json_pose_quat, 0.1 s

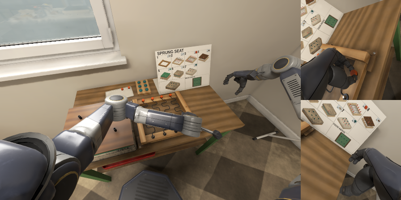R 654 -354 171, 0 0 -100, 90 43 0, 72, tips 15 3 125, 23 90 126, 6 91 126, -10 40 66, -21 39 60. L 422 -135 46, 0 0 -100, -97 25 0, 4, tips 15 -33 124, 16 -61 126, 7 -44 66, -10 -41 58, -21 -40 53. Base. Head 11 50. Camera 110 13 611, 63 13 -77, 19 -98 0
{"right": {"position": [0.654, -0.354, 0.171], "rotation": [0.001, -0.533, -0.846, 0.001], "gripper": 0.072, "thumb": [0.015, 0.003, 0.125], "index": [0.023, 0.090, 0.126], "middle": [0.006, 0.091, 0.126], "ring": [-0.010, 0.040, 0.066], "little": [-0.021, 0.039, 0.060]}, "left": {"position": [0.422, -0.135, 0.046], "rotation": [0.000, -0.612, 0.791, 0.001], "gripper": 0.004, "thumb": [0.015, -0.033, 0.124], "index": [0.016, -0.061, 0.126], "middle": [0.007, -0.044, 0.066], "ring": [-0.010, -0.041, 0.058], "little": [-0.021, -0.040, 0.053]}, "base": [0.000, 0.000, 0.000], "head": [0.196, 0.870]}

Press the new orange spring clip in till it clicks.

{"right": {"gripper": 0.073, "index": [0.023, 0.089, 0.126], "ring": [-0.010, 0.040, 0.065]}, "left": {"position": [0.422, -0.136, 0.048], "gripper": 0.000, "thumb": [0.016, -0.042, 0.121], "index": [0.017, -0.052, 0.123], "middle": [0.007, -0.044, 0.064], "ring": [-0.010, -0.041, 0.057], "little": [-0.021, -0.041, 0.052]}}
